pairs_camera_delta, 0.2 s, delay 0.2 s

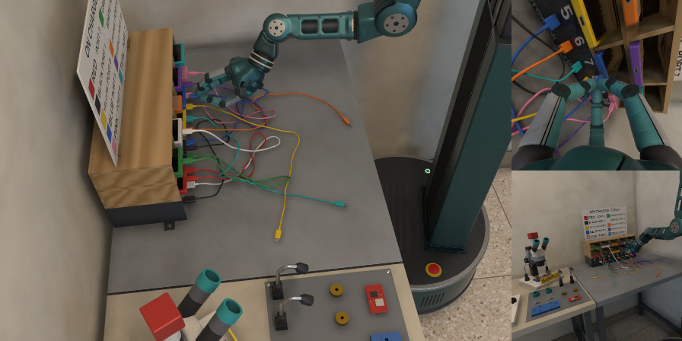R -129 -190 1390, -88 32 35, -33 -94 2, 2, tips 0 -10 152, 8 4 152, -8 5 153. Base. Camera 1058, -6 -62 -78

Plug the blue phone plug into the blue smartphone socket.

position x=-2 y=+0 z=+0 rotation rx=-0.5 ry=+2.0 rz=-0.3 grip=-2 thumb thumb_x=+0 thumb_y=+8 thumb_z=-4 index index_x=+0 index_y=-1 index_z=+0 middle middle_x=+7 middle_y=-4 middle_z=-4 | base forward=+0 left=+0 turn_left=+0.0
